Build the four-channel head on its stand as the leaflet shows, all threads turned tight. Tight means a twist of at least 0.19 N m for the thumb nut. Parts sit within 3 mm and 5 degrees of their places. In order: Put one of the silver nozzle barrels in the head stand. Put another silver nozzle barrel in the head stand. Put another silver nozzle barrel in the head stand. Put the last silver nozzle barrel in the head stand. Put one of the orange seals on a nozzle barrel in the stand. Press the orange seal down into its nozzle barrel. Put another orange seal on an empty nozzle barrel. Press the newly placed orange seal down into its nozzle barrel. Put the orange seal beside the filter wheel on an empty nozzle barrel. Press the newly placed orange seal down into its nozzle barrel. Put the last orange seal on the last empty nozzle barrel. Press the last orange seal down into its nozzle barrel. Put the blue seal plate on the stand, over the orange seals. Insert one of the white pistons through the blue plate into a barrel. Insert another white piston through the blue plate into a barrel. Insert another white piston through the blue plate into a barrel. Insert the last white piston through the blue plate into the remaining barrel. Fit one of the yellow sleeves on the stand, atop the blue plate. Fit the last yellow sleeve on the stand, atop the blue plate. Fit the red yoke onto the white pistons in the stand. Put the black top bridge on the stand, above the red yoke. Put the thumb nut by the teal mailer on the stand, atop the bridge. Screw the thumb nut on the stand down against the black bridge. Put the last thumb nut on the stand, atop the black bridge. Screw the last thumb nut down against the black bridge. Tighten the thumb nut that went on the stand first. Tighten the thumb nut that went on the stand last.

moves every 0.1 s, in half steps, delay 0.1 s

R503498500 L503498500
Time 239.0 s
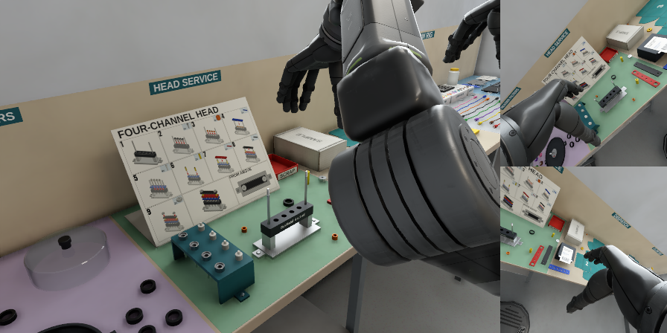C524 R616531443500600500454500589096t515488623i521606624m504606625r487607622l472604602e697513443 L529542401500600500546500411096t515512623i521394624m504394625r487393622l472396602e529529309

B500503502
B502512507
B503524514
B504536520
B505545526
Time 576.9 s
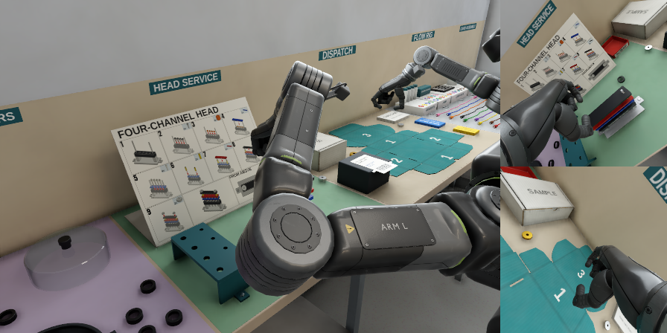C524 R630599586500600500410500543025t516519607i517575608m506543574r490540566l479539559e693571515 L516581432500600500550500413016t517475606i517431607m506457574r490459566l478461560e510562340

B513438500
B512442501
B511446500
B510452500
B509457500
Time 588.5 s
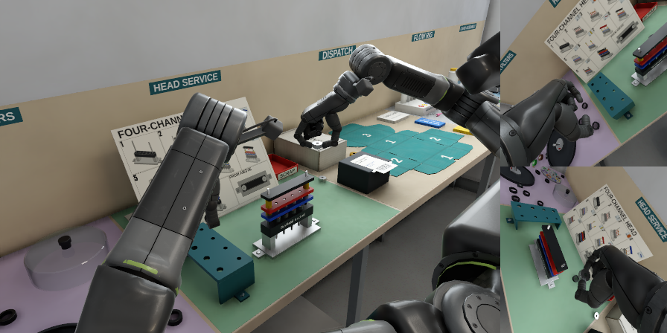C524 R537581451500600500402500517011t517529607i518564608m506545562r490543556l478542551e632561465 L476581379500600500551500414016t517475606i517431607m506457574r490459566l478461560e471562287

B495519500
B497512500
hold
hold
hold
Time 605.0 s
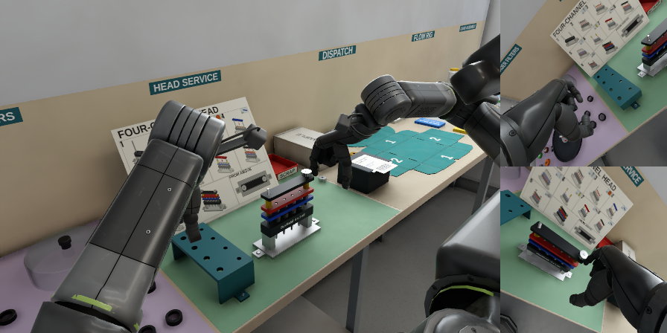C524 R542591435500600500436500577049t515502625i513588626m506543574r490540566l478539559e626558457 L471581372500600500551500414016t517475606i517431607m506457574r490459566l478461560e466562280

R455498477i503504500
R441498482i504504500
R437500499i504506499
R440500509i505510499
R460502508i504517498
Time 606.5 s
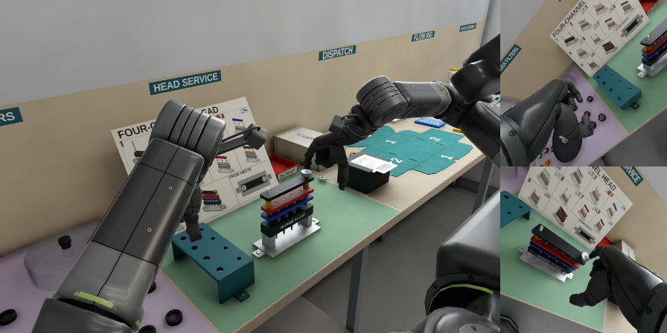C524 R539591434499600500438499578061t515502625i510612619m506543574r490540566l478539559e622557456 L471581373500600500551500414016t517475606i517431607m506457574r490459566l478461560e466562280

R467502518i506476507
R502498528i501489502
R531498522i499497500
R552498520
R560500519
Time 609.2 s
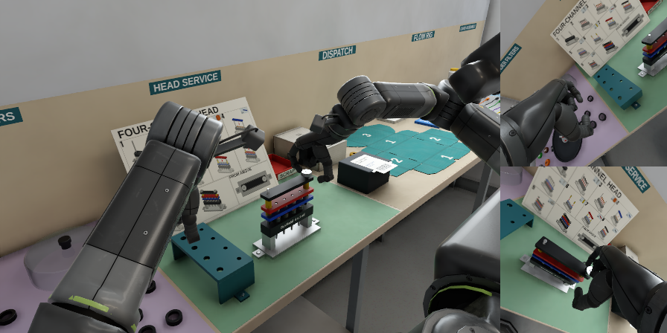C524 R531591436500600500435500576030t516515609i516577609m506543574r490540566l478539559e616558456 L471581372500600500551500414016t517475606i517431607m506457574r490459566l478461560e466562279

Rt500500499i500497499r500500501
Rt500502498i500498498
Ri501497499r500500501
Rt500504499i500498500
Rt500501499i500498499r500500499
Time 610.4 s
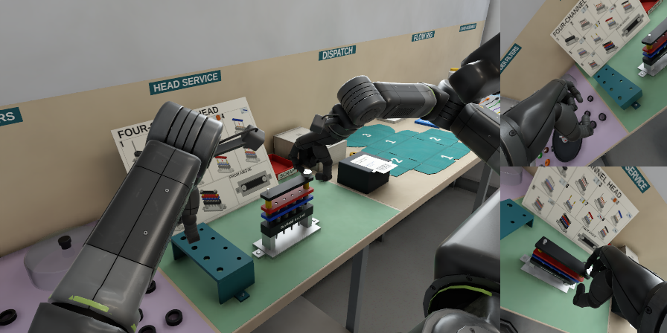C524 R531591436500600500435500576021t517521606i517571607m506543574r490540566l479539559e616558456 L471581372500600500551500414016t517475606i517431607m506457574r490459566l478461560e466562279

R517474544500502500500
R529502583500504500500e553514509
R537528606500504500500e571528511
R540540612500504500500
R538544608500504500500
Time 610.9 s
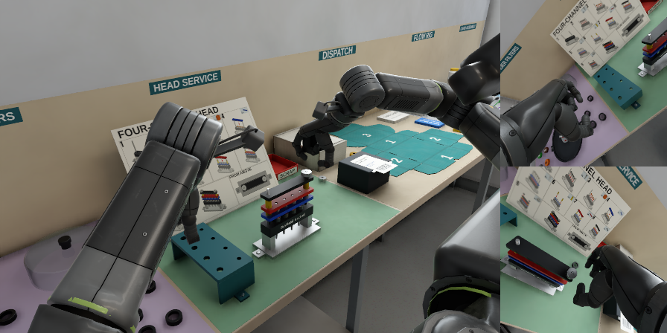C524 R536589450500600500437500578021t517522606i517572607m506543575r490540566l479539560e625559457 L471581372500600500551500414016t517475606i517431607m506457574r490459566l478461560e466562280

R537548606500504500500
R536550605502504501500
R536552605502504501500
R535552602502504501500e536528499
R535554602502504501500e528524498
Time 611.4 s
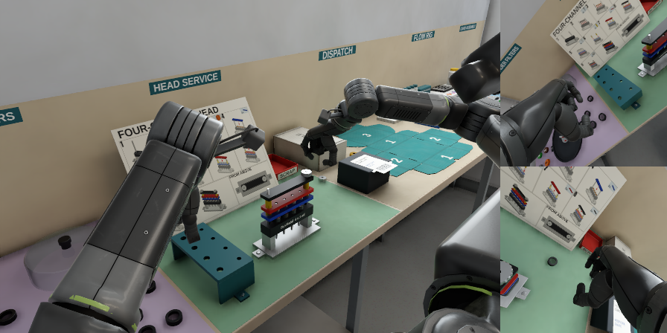C524 R544602476500600500439500580021t517522606i517572607m506543575r490540566l479539560e638569458 L471581372500600500551500414016t517475606i517431607m506457574r490459566l478461560e466562279

R534558601500504500500e521522498
R533560598500504500500
R532564589502504501500
R527564576502504501500
R516558546
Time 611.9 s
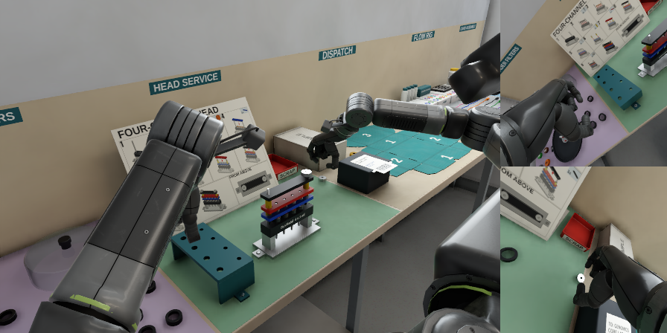C524 R552617501500600499442501581021t517522606i517572607m506543575r490540566l479539560e642575458 L471581372500600500551500414016t517475606i517431607m506457574r490459566l478461560e466562279

R506544519
R502524501
R501508498
hold
hold
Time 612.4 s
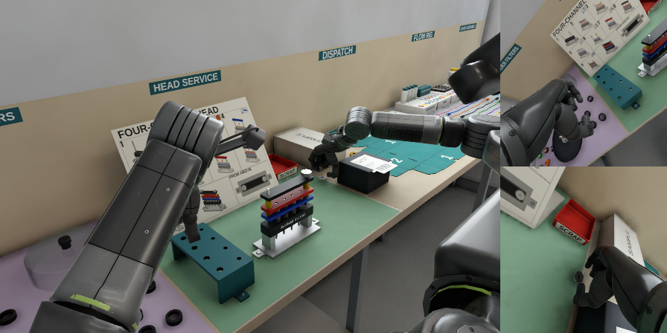C524 R554627507500600500443500582021t517522606i517572607m506543575r490540566l479539560e642579458 L471581372500600500551500414016t517475606i517431607m506457574r490459566l478461560e466562279

hold
hold
hold
hold
hold
R500494497
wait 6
R501510498
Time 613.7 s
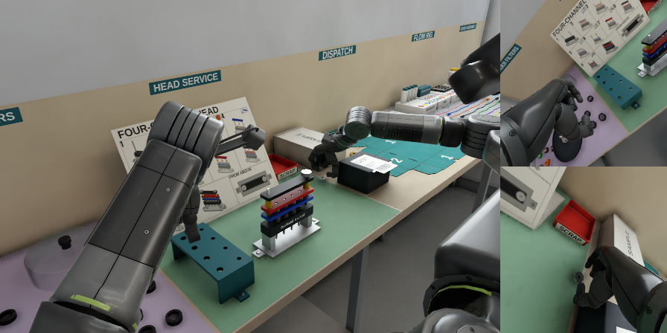C524 R554626507500600500443500582021t517522606i517572607m506543575r490540566l479539560e642579458 L471581372500600500551500414016t517475606i517431607m506457574r490459566l478461560e466562279

R502522497
R502530497
R501526498
R501516498
hold
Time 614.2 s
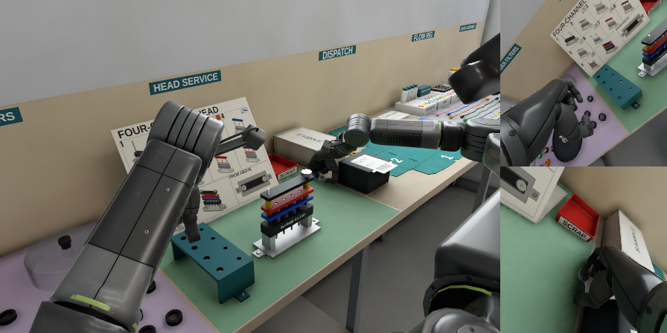C524 R554632507500600500443500582021t517522606i517572607m506543575r490540566l479539560e642581458 L471581372500600500551500414016t517475606i517431607m506457574r490459566l478461560e466562280

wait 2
Rt501505500i501495500
hold
Ri500495500
Rt500502500i500495500
Ri500495500
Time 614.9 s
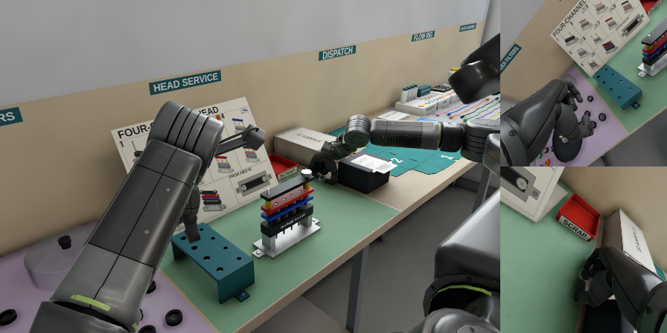C524 R554632507500600500443500582014t517526606i517567607m506543575r490540566l479539560e642581457 L471581372500600500551500414016t517475606i517431607m506457574r490459566l478461560e466562279

Rt500502500i501495500
Rt500499500i500499500
Rt500502499i500498499m500500498r500500498l500500499
Rt500505498i500496498m500500497r500500497l500500497
Rm500500497l501500497
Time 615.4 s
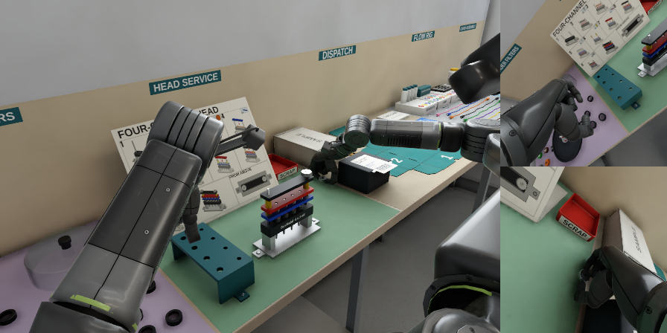C524 R554632507500600500443500582012t517526607i518564608m507543574r490540566l479539560e642581457 L471581372500600500551500414016t517475606i517431607m506457574r490459566l478461560e466562279

Rt501506498i501493497m500500497r500500497
Rt501506498m500500497r500500497l501501497
Rm500500497
Rm500500497r500500497l500500498
Rm500500497r500500497l500500498
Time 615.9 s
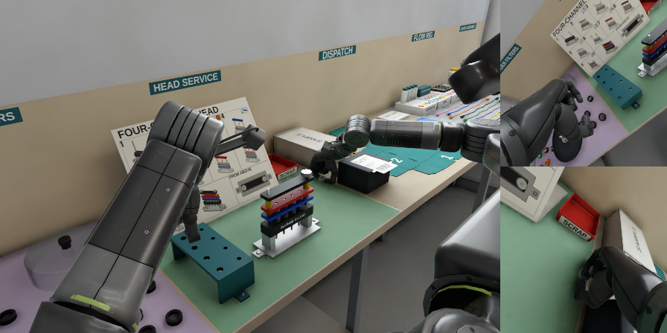C524 R554632507500600500443500582010t518529606i518564608m507544569r490540561l479540555e642581457 L471581372500600500551500414016t517475606i517431607m506457574r490459566l478461560e466562279

R501494498
R501478498m500500497r500501498l500501498
R499456494500498500500e500478500
R490428480500494500500
R480408463500488500500m500501498r499501499l500501499
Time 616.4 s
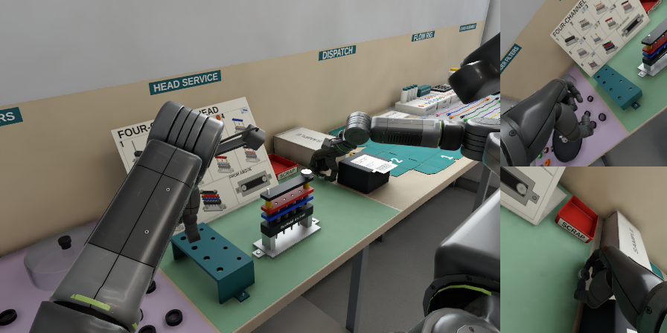C524 R554629507500600500443500582010t518529606i518564608m507544565r491541558l479541552e642580458 L471581372500600500551500414016t517475606i517431607m506457574r490459566l478461560e466562279

R469406443500482500500
R461412430500480500500
R455424418500478500500r500501499
R453430412500476500500e473470503
R449438409500476500500e469470502
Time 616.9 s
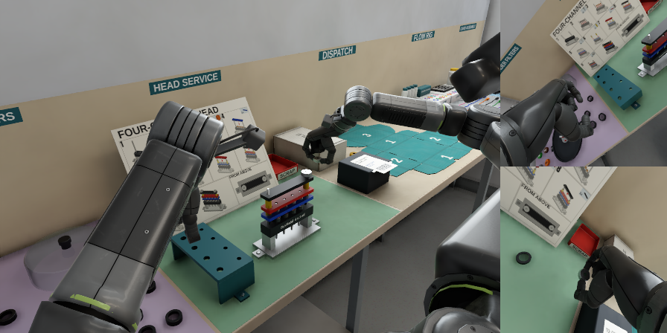C524 R546608493500600500431500573010t518529606i518564608m507545563r490542557l478542551e640572458 L471581372500600500551500414016t517475606i517431607m506457574r490459566l478461560e466562279

R449444407500474500500e464472501
R446450404500474500500e456472500
R447452403500474500500
R445456401500474500500
R445460401498474499500
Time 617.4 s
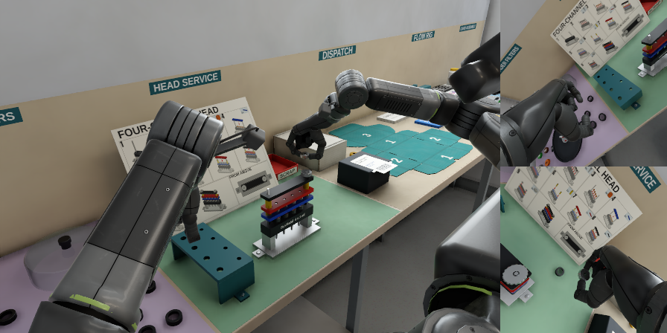C524 R533595470500600501417500556010t518529606i518564608m507545563r490542556l478542551e630565458 L471581372500600500551500414016t517475606i517431607m506457574r490459566l478461560e466562279

R444464400498474499500
R445468401499474502500e438476490
R445474399499472502500e438476487
R445478399499472502500
R445488399500474500500
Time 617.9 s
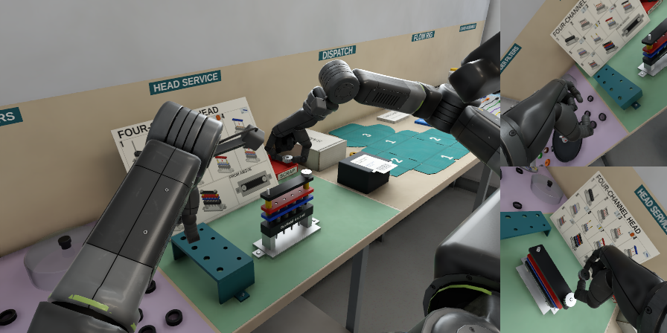C524 R519587445500600500407500536010t518529606i518564608m507545563r490542556l478542551e615560456 L471581372500600500551500414016t517475606i517431607m506457574r490459566l478461560e466562279

R449496407500476500500
R463510429500482500500
R478520455499488502500
R492520480499494502500
R499514494
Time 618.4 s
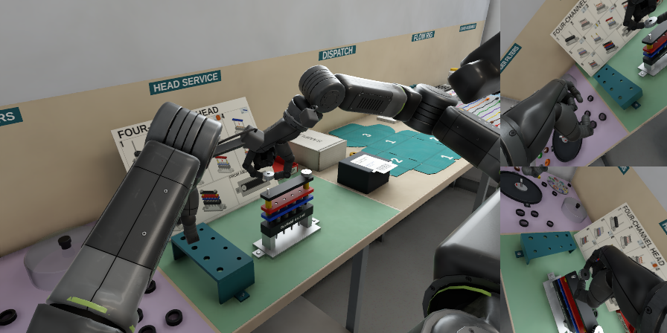C524 R507587425500600500402500519010t518529606i518564608m507545563r490542556l478542551e601559452 L470581372500600500551500414016t517475606i517431607m506457574r490459566l478461560e466562279

R503510500
R503508500
R503506500
hold
hold
